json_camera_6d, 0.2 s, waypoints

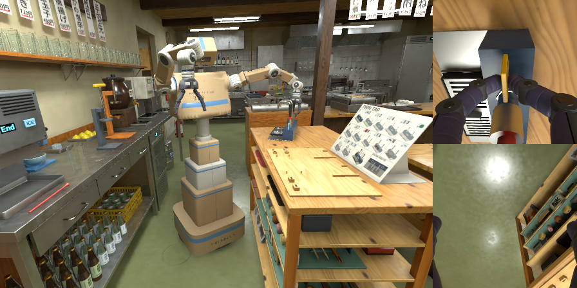R -123 -163 1053, 4 95 30, 87 -18 45, 126, tips 0 -74 146, 0 74 147. L 616 -227 1753, -9 98 15, 91 14 -39, 1, tips 0 9 145, 0 -8 147. Base. Camera 1296, -4 -95 -30
{"right": {"position": [-0.123, -0.163, 1.053], "rotation": [-0.485, -0.246, 0.839, 0.874, -0.177, 0.453], "gripper": 0.126, "thumb": [0.000, -0.074, 0.146], "index": [0.000, 0.074, 0.147]}, "left": {"position": [0.616, -0.227, 1.753], "rotation": [0.404, -0.104, 0.909, 0.910, 0.143, -0.389], "gripper": 0.001, "thumb": [0.000, 0.009, 0.145], "index": [0.000, -0.008, 0.147]}, "base": [0.000, 0.000, 0.000]}

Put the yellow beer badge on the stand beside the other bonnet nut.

{"right": {"position": [-0.123, -0.163, 1.053], "rotation": [-0.485, -0.246, 0.839, 0.874, -0.176, 0.453], "gripper": 0.126, "thumb": [0.000, -0.074, 0.146], "index": [0.000, 0.074, 0.147]}, "left": {"position": [0.616, -0.226, 1.753], "rotation": [0.404, -0.104, 0.909, 0.910, 0.143, -0.389], "gripper": 0.008, "thumb": [0.000, 0.014, 0.145], "index": [0.000, -0.012, 0.147]}, "base": [0.000, 0.000, 0.000]}
